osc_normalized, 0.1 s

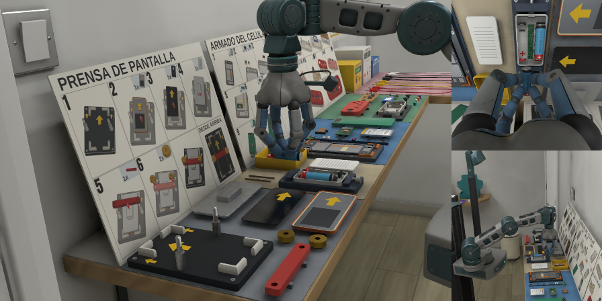R 481 150 74, 1 0 -100, 37 93 0, 17, tips 0 -17 157, 18 0 157, 0 18 157, -18 0 157. Camera -220 836 379, 76 -58 -30, -62 -78 -8

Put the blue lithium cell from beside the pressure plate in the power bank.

[-0.107, -0.066, -0.013, 0.000, 0.000, 0.000, 0.98, 0.000, 0.006, -0.003, -0.009, 0.000, -0.006, 0.000, -0.009, -0.006, 0.006, 0.000, -0.006]
